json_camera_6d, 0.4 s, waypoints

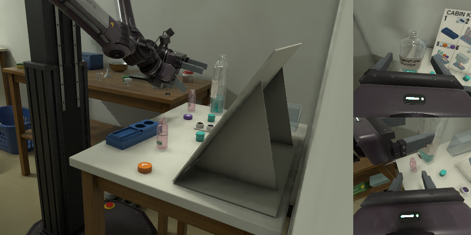R 0 -104 927, 55 39 74, 70 27 -66, 52. L 89 -175 976, 94 31 -13, -22 29 -93, 105. Base. Camera 289, 5 -95 -31
{"right": {"position": [0.000, -0.104, 0.927], "rotation": [0.459, -0.880, 0.121, 0.699, 0.273, -0.661], "gripper": 0.052}, "left": {"position": [0.089, -0.175, 0.976], "rotation": [0.254, -0.904, -0.343, -0.224, 0.290, -0.930], "gripper": 0.105}, "base": [0.000, 0.000, 0.000]}

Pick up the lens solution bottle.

{"right": {"position": [0.015, -0.097, 0.945], "rotation": [0.442, -0.886, 0.139, 0.712, 0.251, -0.656], "gripper": 0.052}, "left": {"position": [0.089, -0.175, 0.976], "rotation": [0.254, -0.905, -0.342, -0.224, 0.289, -0.931], "gripper": 0.105}, "base": [0.000, 0.000, 0.000]}
